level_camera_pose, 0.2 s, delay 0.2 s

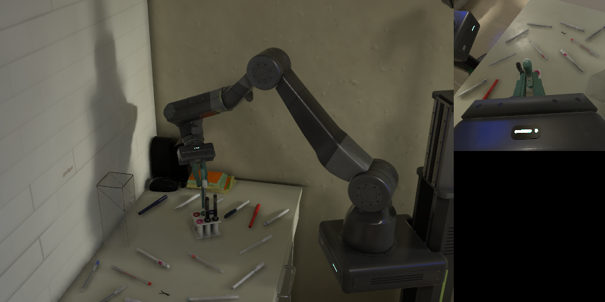R -86 811 1495, 20 70 -68, -95 -2 -30, 13. Base. Camera 977, 0 43 90, 100 1 0
R479703624520570432405498470013 B500500500

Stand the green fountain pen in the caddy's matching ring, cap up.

R479705624520570432405498470000
